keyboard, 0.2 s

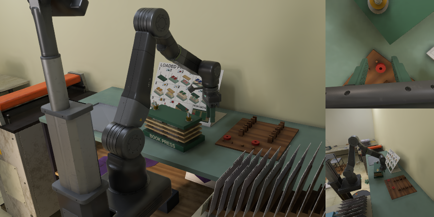R 177 629 1366, -1 100 0, -16 0 99, 46. Base. Camera 760, -3 39 92, 100 7 0

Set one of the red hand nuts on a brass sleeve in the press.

> d38 f27 w3
